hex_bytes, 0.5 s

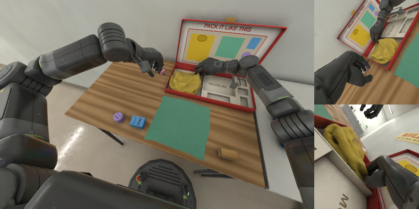R 232 428 501, -34 82 47, -87 -46 17, 0, tips 17 46 122, 20 61 127, 3 56 125, -13 51 122, -27 53 109. L -20 312 384, 6 98 20, -74 18 -64, 18, tips 15 -30 125, 21 -63 126, 4 -63 125, -12 -64 121, -28 -66 109. Base. Camera 456, -3 83 55, 100 4 0

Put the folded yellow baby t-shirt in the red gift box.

801805800800800800CD27D56688848128E08468058898318008777FF8008698007FC804800800800800D17800800800800800800800800800800800800800800800800800800
